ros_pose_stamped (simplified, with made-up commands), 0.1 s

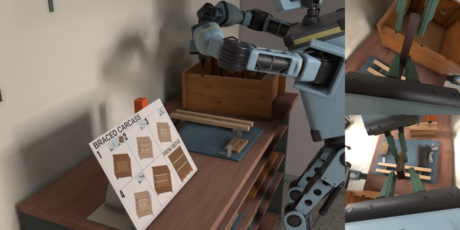R 540 -11 339, -15 70 -70, 98 20 0, 32. L 528 47 304, 15 -69 -71, -98 -20 0, 13. Base. Camera 44 1826 750, 32 -88 -36, -94 -33 -2
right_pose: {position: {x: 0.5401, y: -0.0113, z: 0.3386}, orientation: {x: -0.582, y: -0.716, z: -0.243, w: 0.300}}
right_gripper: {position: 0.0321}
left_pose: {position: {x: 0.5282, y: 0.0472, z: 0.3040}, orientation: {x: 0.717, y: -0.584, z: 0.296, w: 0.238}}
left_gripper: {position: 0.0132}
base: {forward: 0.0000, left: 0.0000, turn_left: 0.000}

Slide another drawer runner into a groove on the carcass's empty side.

right_pose: {position: {x: 0.5390, y: -0.0073, z: 0.3345}, orientation: {x: -0.583, y: -0.715, z: -0.243, w: 0.300}}
left_pose: {position: {x: 0.5282, y: 0.0473, z: 0.3040}, orientation: {x: 0.717, y: -0.584, z: 0.296, w: 0.239}}
left_gripper: {position: 0.0002}
base: {forward: 0.0001, left: 0.0001, turn_left: 0.000}
